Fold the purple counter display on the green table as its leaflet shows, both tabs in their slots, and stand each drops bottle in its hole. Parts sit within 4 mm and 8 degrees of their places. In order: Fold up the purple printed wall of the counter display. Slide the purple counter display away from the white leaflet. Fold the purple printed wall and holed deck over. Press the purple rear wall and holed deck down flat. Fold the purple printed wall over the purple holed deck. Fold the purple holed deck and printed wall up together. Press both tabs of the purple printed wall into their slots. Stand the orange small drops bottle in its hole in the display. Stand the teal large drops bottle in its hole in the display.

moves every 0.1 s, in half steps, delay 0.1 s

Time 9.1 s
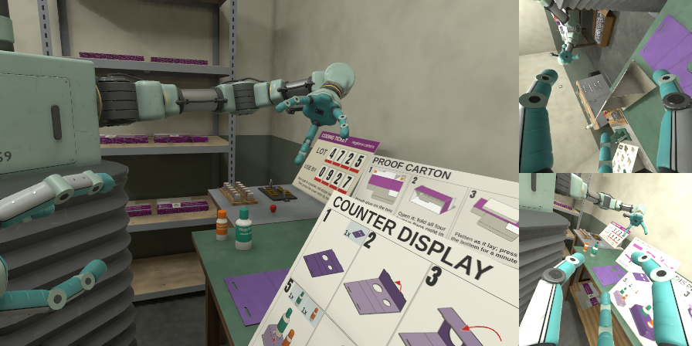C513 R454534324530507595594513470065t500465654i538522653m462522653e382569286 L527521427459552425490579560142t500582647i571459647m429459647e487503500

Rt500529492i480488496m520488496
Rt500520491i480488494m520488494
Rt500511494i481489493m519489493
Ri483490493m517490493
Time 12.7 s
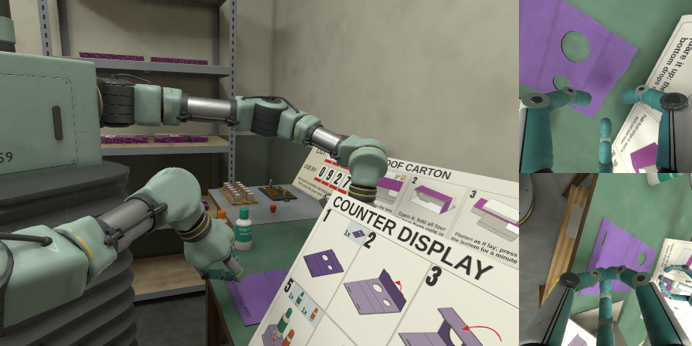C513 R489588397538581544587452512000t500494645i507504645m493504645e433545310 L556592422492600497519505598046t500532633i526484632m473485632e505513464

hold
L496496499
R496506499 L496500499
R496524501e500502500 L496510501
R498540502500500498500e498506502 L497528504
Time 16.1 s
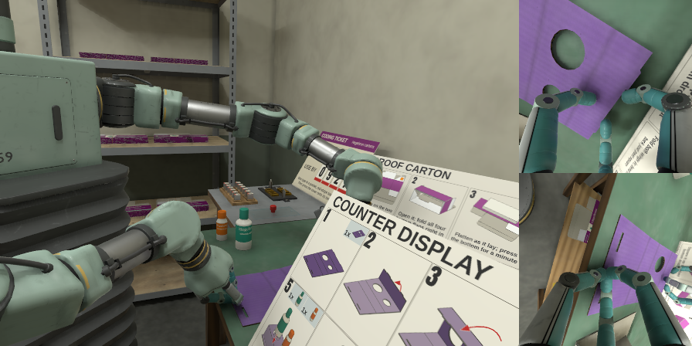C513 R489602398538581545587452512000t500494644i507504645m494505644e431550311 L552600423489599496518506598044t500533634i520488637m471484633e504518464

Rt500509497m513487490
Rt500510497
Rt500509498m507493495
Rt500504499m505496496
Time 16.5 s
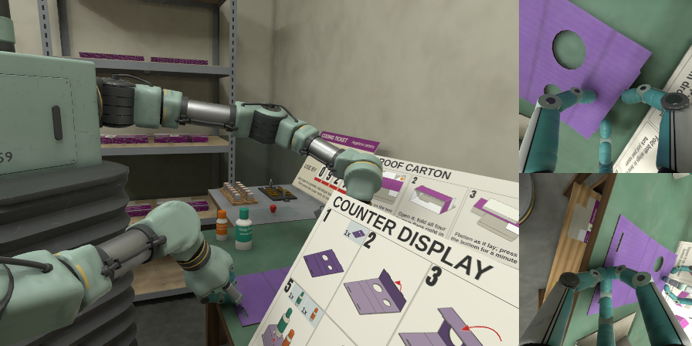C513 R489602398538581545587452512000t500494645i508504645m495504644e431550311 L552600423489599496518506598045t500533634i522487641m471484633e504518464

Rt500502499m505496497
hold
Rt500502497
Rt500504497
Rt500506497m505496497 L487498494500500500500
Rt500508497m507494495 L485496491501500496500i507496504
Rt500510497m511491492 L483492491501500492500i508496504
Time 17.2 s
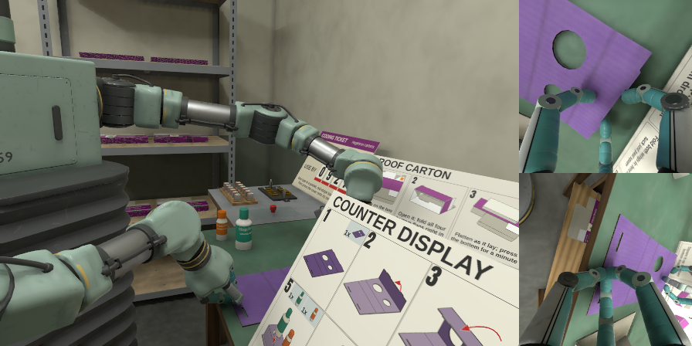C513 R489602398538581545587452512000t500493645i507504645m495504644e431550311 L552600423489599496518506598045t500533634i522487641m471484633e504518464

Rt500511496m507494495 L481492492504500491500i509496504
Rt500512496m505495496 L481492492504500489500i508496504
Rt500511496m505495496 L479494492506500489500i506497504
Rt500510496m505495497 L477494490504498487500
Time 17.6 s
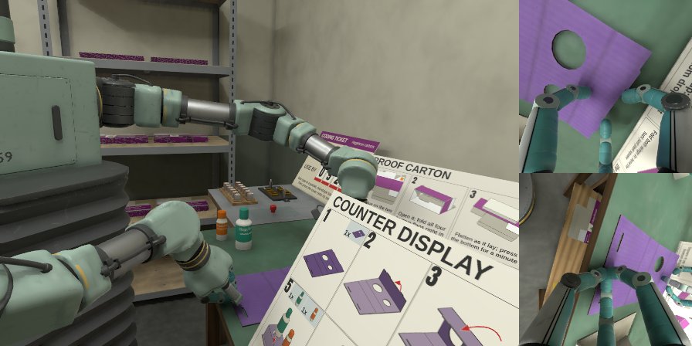C513 R488602398538581545587453512000t500496646i507505645m494506645e431550310 L552599422497600498519502598052t500533634i531483646m471484633e503516468

Rt500509496 L477496490504498487500
Rt500507496 L476496489504498491500i498500499
Rt500506495 L474496489i497499499
Rt500505494 L472494489i497498498
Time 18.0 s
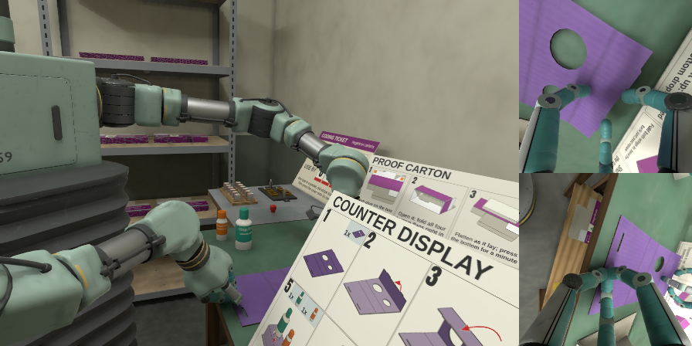C513 R488602398538581545587453512000t500496646i507506645m494506645e431550310 L551598422506600501519498598051t500534634i530484647m471485633e503514470

Rt500504495 L468492488i499499500
L466490486499500508500i501500500
Rt500503499m507493495 L477482494497500508500
Rt500502500m510489492 L477482494496500511500
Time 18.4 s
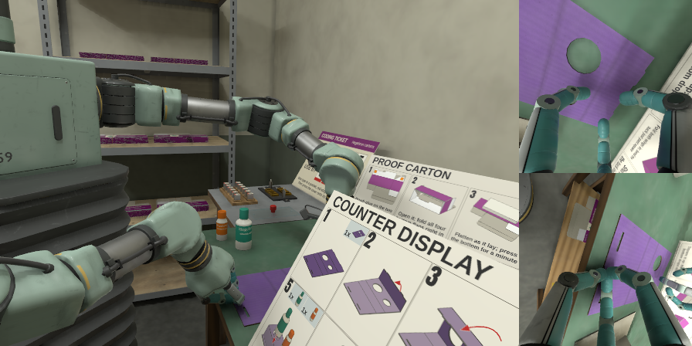C513 R490602398539581545587452512000t500494644i507504645m495505644e431550311 L547597420503600501519498598046t500529632i528483646m474481633e503514471

Rm512486490 L473482491493500515500
Rt500502500m507492495 L472484489492500521500
Rt500502500m505495496 L470488488491500525500
Rm505496497 L468494488491500527500
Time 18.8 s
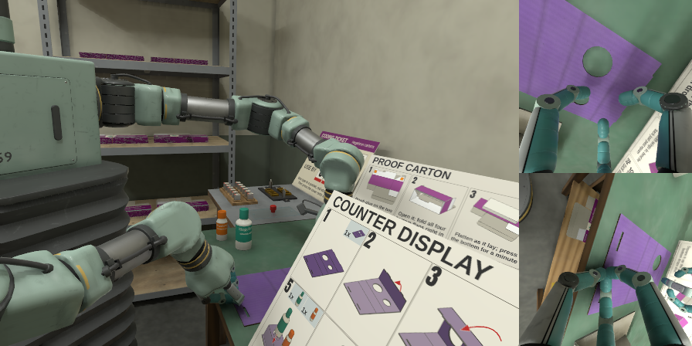C513 R490602398539581545587452512000t500494645i508504645m495504644e431550311 L543594419495600498519503598047t500529632i529483646m474481633e502513472

Rm505496497 L465500490491500527500
Rt500502500m505496497 L467506490491500529500
Rt500504499 L471512491489500528500
Rt500505499 L475516491488500530500
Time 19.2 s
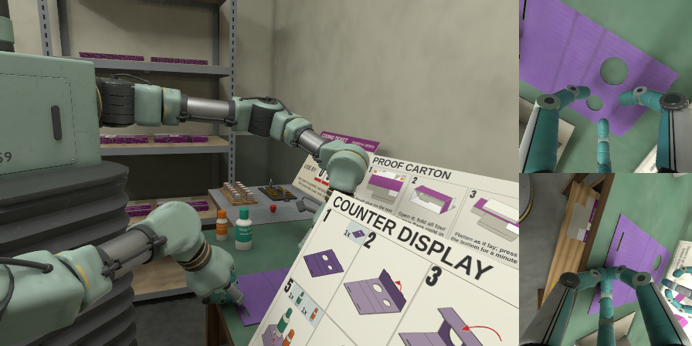C513 R489602398539581545587452512000t500495645i507504645m495505644e431550311 L536595417477597492517512598047t500529632i529483646m474481633e503516469

L481518492489500528500
L485522493492500523500
Rt500502499 L487522496496500513500
Rt500501498 L488522498
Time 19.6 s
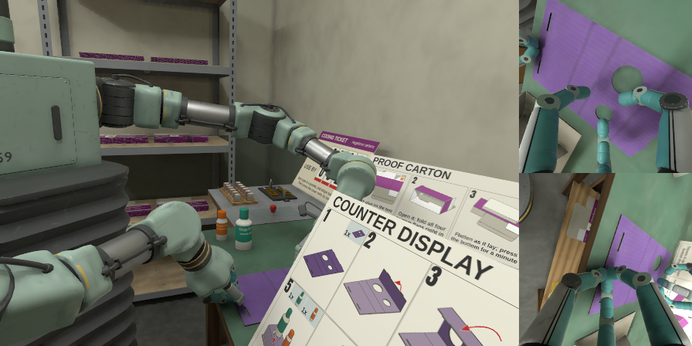C513 R489602398539581545587452512000t500496645i507505645m495506645e431550311 L533598415463592486515520597046t500529632i529483646m474481633e504519466

Rt500501497 L492516499
Rt500501499 L494512499
Rt500501500
Rm506494496 L498492500
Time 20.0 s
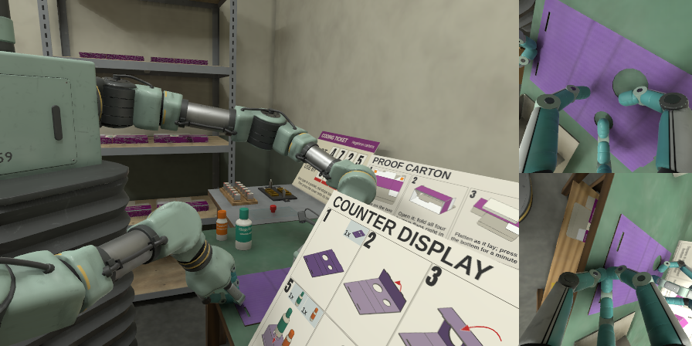C513 R490602398539581545587452512000t500494644i507505645m495505644e431550311 L532602415460591486514521597046t500529632i529483646m474481633e504521464

Rt500502500m505495496 L504476503501500496500
Rt500503500m505495497 L511466506503500492500
Rt500504500 L517462507504500487500
Rt500504499 L523468508508500481500
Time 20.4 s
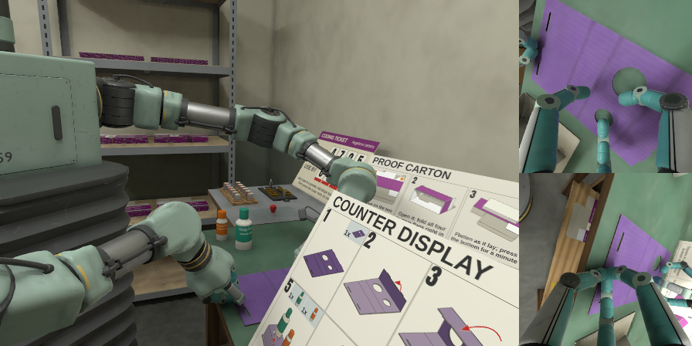C513 R490602398539581545587452512000t500495645i507505645m495506644e431550311 L533599415462591486515521597046t500529632i529483646m474481633e504520465

Rt500504499 L529474509508500479500
Rt500504498 L524482511508500481500
Rt500503497 L515488507
Rt500503496 L504494503
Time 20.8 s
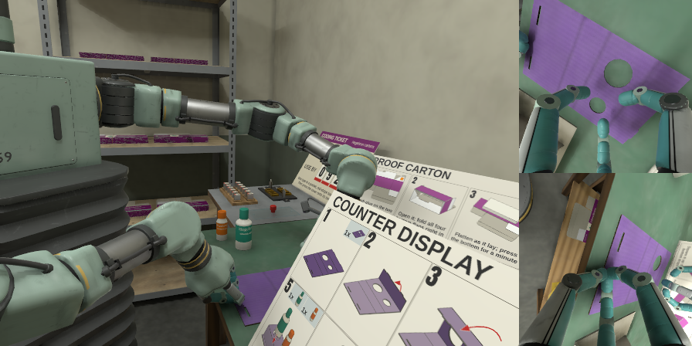C513 R489602398539581545587452512000t500496645i507506645m494506645e431550311 L539595417473596491517514598046t500529632i529483646m474481633e504515468

Rt500501498
Rt500501500
Rt500501500m508490494
Rm507492495 L500498500500500498500t500503501i502499491m498503500
Rt500502500m505494496 L509500504501500496500t500503502i500500494m500504499
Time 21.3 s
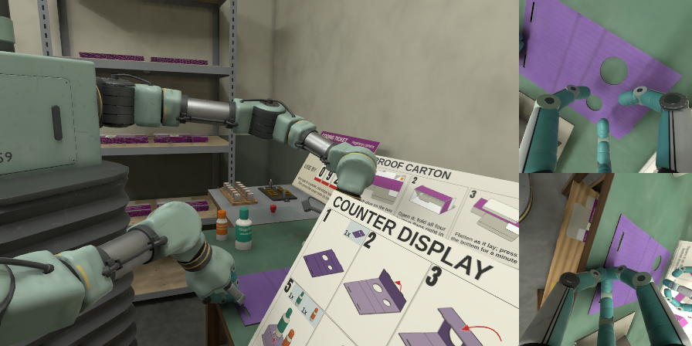C513 R490602398539580545587451512000t500495645i508505645m495505644e431550311 L539594418474596491517514598047t500529632i528483644m474482633e504515468

Rt500503500m505495497 L523504510503498492500t500495498i493505498m510509494
Rt500504499 L538506517504498487500t500501500i501500495m499500500
Rt500504499m505495497 L551510523507498483500
Rt500504498 L558514527508498479500t500504501
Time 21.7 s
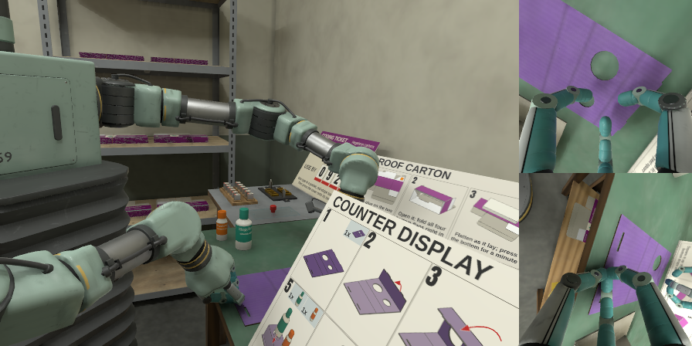C513 R490602398539581545587452512000t500495645i507505645m495506645e431550311 L544596420479598493517511598041t500529632i526485638m477487631e504516467

L558522527508498479500t500501500i502499499m499500500
Rt500503498 L549528523505500483500t500493498i491505498m509506496
Rt500501499 L532532516504500489500t500501500i499501497m499500500
L515532509t500502500
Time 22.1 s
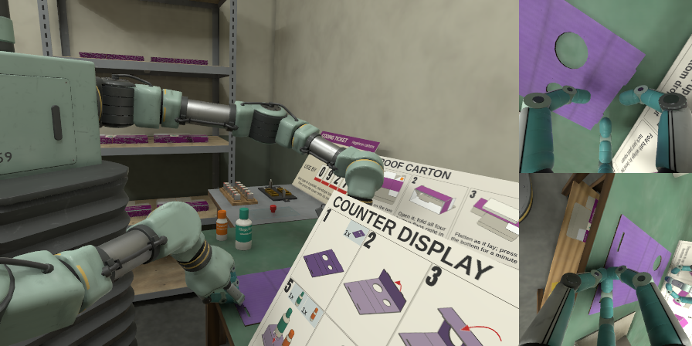C513 R490602398539581545587452512000t500495645i507505645m495506645e431550311 L554600424490599496517505598039t500528632i525485635m477487630e504517464

Rt500501500 L504526501
Rt500501499 L498518500
Rt500502499 L494508497
L488502498
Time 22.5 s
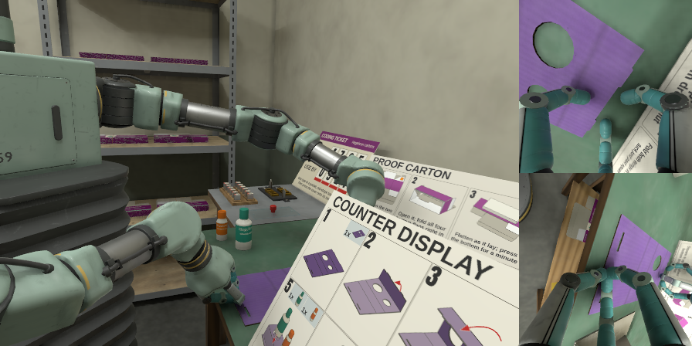C513 R490602398539581545587452512000t500495645i507505645m495506645e431550311 L556605425492600497517504598047t500532632i528484633m473485632e504521462

Rt500503499 L485500495
Rt500504499 L483500495m500499501
Rt500505498 L485500495
L487498496
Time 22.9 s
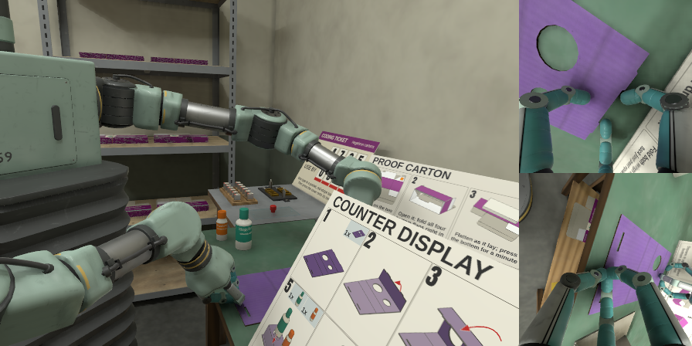C513 R490602398539581545587452512000t500495645i507505645m495506645e431550311 L554605424492600497517504598047t500532632i528484632m472485632e504521463

Rt500503498 L488498498
Rt500501499 L490500498500500500500m500498501
Rt500501500 Lm500498501
Rt500501500
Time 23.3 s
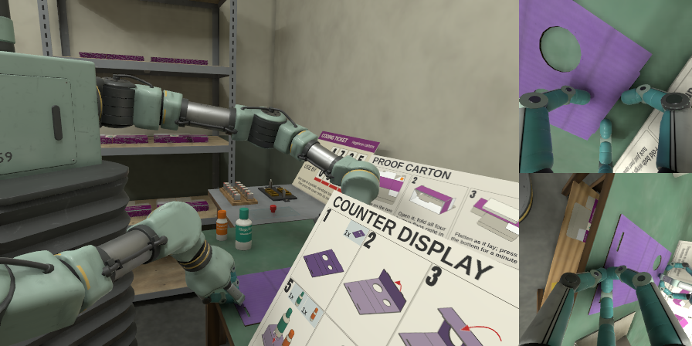C513 R490602398539581545587452512000t500495645i507505645m495506645e431550311 L553605424493600497517504598048t500533632i528484632m472485632e504520464

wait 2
Rt500502499 L492494497499500504500
L491490496499500506500
Rt500503498 L489482496497500508500m500498501
L489478496497500508500
